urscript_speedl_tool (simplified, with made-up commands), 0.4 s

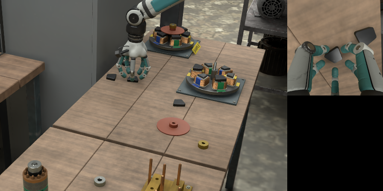R 10 820 1705, 0 100 0, 8 0 100, 55, tips 0 -36 146, 34 -11 146, 21 28 146, -21 29 146, -34 -11 146. Base. Camera 1707, 3 47 88, 100 -6 0

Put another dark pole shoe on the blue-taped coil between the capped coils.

speedl(in_tool([0.000, -0.002, 0.027, 0.00, 0.00, 0.00]), a=5)
rq_move(172)
set_thumb([0.000, 0.004, 0.000])
set_index([-0.006, 0.001, -0.001])
set_middle([-0.002, -0.004, 0.002])
set_ring([0.002, -0.004, -0.001])
set_little([0.004, 0.000, 0.000])
set_base([0.000, 0.000, 0.000])
